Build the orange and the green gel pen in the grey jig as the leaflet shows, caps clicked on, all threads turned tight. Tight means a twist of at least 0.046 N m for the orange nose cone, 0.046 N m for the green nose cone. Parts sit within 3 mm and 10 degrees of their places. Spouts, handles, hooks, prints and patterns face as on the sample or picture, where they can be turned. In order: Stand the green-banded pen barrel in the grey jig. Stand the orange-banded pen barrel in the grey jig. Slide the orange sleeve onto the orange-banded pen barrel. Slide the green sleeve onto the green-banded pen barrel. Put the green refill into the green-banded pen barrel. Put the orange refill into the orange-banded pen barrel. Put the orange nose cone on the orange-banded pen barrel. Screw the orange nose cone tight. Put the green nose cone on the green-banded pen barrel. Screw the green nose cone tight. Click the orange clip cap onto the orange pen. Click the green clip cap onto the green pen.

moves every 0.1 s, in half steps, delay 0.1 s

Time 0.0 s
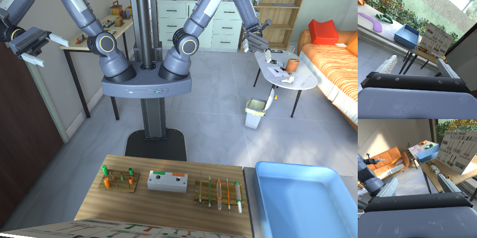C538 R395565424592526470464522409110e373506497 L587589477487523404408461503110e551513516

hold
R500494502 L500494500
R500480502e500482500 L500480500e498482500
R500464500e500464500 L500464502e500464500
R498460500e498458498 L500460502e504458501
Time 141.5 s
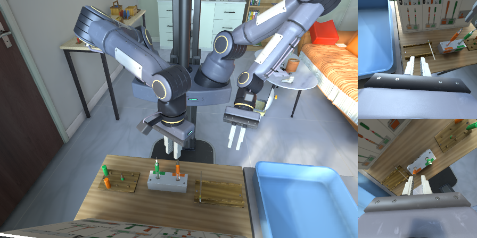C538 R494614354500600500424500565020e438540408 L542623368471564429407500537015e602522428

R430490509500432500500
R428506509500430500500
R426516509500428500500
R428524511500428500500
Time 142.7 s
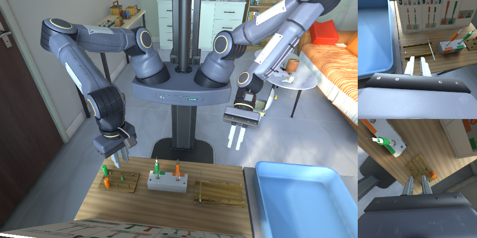C538 R452631359500600500439500421020e405550417 L542623368471564429407500537015e602522428

R488530503498472500500
R496518502500486500500
R500506502500494500500
hold
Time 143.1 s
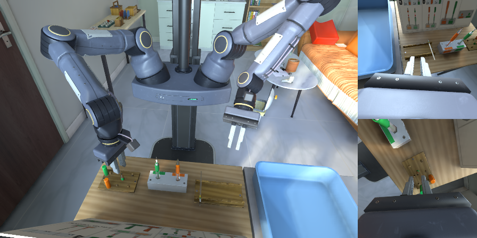C538 R450637359500600500455500411020e403555417 L542623368471564429407500537015e602522428

hold
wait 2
R498504500
R498510500
R500520502
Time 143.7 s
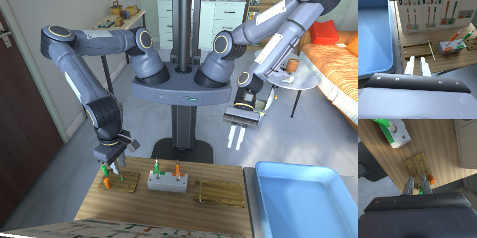C538 R450638359500600500455500411020e403555417 L542623368471564429407500537015e602522428

R500526502
R498530500
R500530500
R500528502
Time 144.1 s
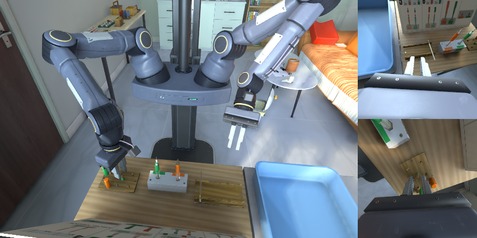C538 R449643359500600500455500411020e403558416 L542623368471564429407500537015e602522428

R500520502
R500510502
R500506502
hold
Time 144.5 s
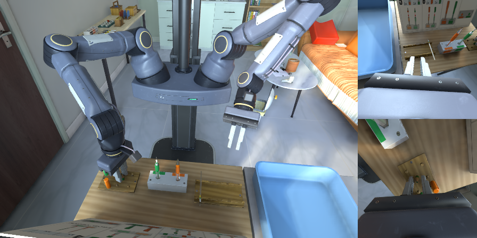C538 R450648359500600500455500411020e403561415 L542623368471564429407500537015e602522428

hold
hold
R500498502500500500488
hold
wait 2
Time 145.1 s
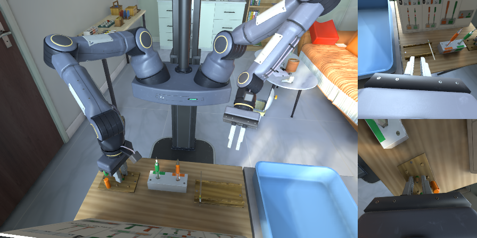C538 R450648359500600500455500411020e403561415 L542623368471564429407500537015e602522428

hold
hold
R500498502500500500497
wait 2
R500494500
R500490500
R500482502500494500500
